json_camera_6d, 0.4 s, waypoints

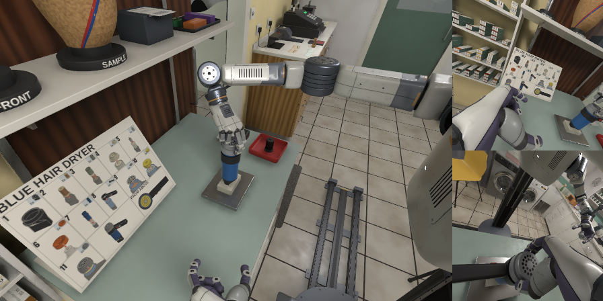R 16 -22 767, -4 76 65, 57 55 -61, 57, tips 15 11 125, 25 83 125, 6 84 125, -10 43 56, -22 42 51. L -11 221 445, 7 -17 98, 99 9 -6, 52, tips 15 -1 124, 15 -92 125, 6 -43 75, -10 -40 66, -22 -39 59. Base. Camera 688, 3 -77 -64
{"right": {"position": [0.016, -0.022, 0.767], "rotation": [0.823, -0.345, 0.451, 0.567, 0.550, -0.614], "gripper": 0.057, "thumb": [0.015, 0.011, 0.125], "index": [0.025, 0.083, 0.125], "middle": [0.006, 0.084, 0.125], "ring": [-0.010, 0.043, 0.056], "little": [-0.022, 0.042, 0.051]}, "left": {"position": [-0.011, 0.221, 0.445], "rotation": [0.078, -0.981, -0.179, 0.994, 0.090, -0.060], "gripper": 0.052, "thumb": [0.015, -0.001, 0.124], "index": [0.015, -0.092, 0.125], "middle": [0.006, -0.043, 0.075], "ring": [-0.010, -0.040, 0.066], "little": [-0.022, -0.039, 0.059]}, "base": [0.000, 0.000, 0.000]}

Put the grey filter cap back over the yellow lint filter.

{"right": {"position": [0.017, -0.022, 0.769], "rotation": [0.975, 0.167, -0.147, -0.220, 0.632, -0.743], "gripper": 0.042, "thumb": [0.019, 0.063, 0.106], "index": [0.022, 0.056, 0.120], "middle": [0.006, 0.056, 0.117], "ring": [-0.010, 0.043, 0.056], "little": [-0.022, 0.042, 0.051]}, "left": {"position": [-0.011, 0.221, 0.446], "rotation": [0.079, -0.981, -0.177, 0.994, 0.090, -0.060], "gripper": 0.052, "thumb": [0.015, -0.001, 0.124], "index": [0.015, -0.092, 0.125], "middle": [0.006, -0.043, 0.074], "ring": [-0.010, -0.041, 0.065], "little": [-0.021, -0.039, 0.060]}, "base": [0.000, 0.000, 0.000]}
